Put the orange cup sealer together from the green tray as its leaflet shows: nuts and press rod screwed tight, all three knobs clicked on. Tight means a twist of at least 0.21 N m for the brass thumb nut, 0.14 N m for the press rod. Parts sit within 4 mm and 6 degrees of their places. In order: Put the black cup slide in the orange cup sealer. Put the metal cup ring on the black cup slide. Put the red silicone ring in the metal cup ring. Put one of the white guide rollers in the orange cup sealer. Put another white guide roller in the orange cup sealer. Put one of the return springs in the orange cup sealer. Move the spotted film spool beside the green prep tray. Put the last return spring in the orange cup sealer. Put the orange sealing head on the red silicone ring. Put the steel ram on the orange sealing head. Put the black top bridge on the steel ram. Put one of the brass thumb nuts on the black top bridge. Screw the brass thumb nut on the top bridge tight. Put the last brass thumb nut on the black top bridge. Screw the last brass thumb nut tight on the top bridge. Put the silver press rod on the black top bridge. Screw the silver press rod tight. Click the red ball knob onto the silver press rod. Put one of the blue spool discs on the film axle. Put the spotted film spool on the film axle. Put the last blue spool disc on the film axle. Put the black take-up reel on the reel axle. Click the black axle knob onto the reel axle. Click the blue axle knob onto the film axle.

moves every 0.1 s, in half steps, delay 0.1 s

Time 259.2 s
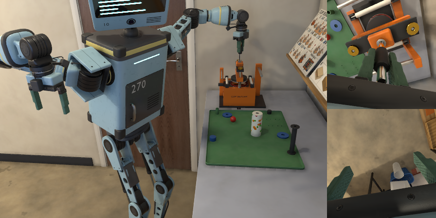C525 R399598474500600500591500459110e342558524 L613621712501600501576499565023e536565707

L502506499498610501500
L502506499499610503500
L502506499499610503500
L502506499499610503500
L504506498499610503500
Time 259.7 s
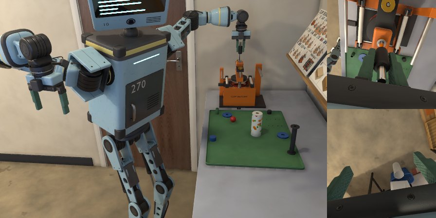C525 R399598474500600500591500459110e342558524 L613621712501600501595499469023e536569708

L504506498499610503500
L503506496499612503500
L503506496499604503500
L503506496501564502500
L503506496501524502500
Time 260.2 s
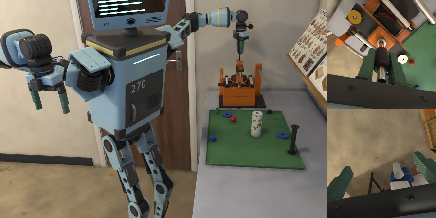C525 R399598474500600500591500459110e342558524 L613621712502600500528500404023e536571709

hold
hold
L502500499500500500500
hold
hold
hold
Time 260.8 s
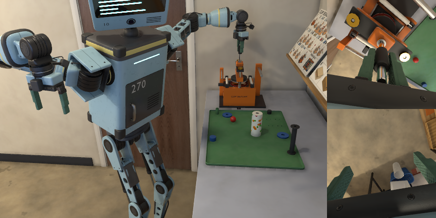C525 R399598474500600500591500459110e342558524 L613621712502600500524500403023e535572709

L500500500
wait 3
L500500500500500500510
L502502499501500502508
L501504497
L501506497501470502500
